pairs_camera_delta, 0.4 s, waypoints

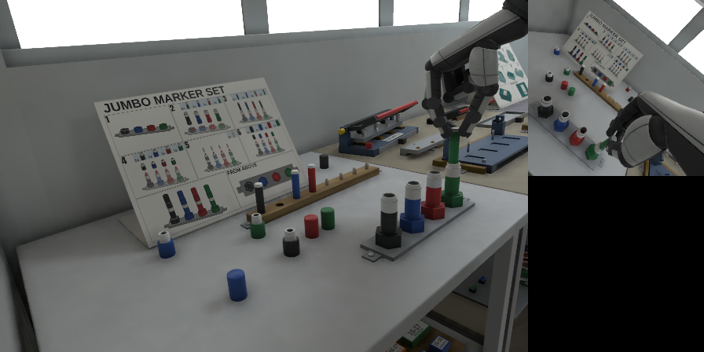R 348 -90 652, 9 95 30, -70 -15 69, 5, tips 21 51 176, 34 77 178, 9 78 178, -14 61 80, -31 59 72. Base. Camera 1167, -10 -94 -32

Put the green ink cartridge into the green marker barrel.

position x=+2 y=+17 z=+5 grip=-5 thumb thumb_x=+0 thumb_y=+11 thumb_z=-3 index index_x=-1 index_y=-6 index_z=-2 middle middle_x=-1 middle_y=-5 middle_z=-2 ring ring_x=+0 ring_y=+0 ring_z=+0 little little_x=+1 little_y=+0 little_z=+1 | base forward=+0 left=+0 turn_left=+0.0
